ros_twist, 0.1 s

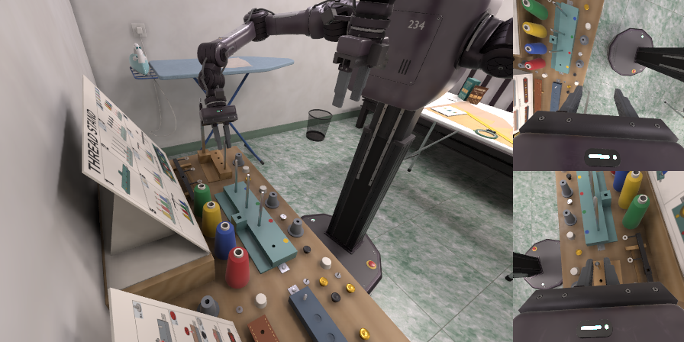R 489 -276 124, 16 55 -82, 96 -29 0, 19. L 373 32 358, 0 0 -100, -100 1 0, 60. Base. Camera 882 292 539, -56 -58 -60, -75 66 7

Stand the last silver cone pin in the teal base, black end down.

right_twist: {linear: {x: 0.000, y: 0.000, z: 0.000}, angular: {x: 0.00, y: 0.00, z: 0.00}}
right_gripper: {position: 0.000}
left_twist: {linear: {x: 0.000, y: 0.000, z: 0.000}, angular: {x: 0.00, y: 0.00, z: 0.00}}
left_gripper: {position: 0.060}
cmd_vel: {linear: {x: 0.000, y: 0.000}, angular: {z: 0.00}}
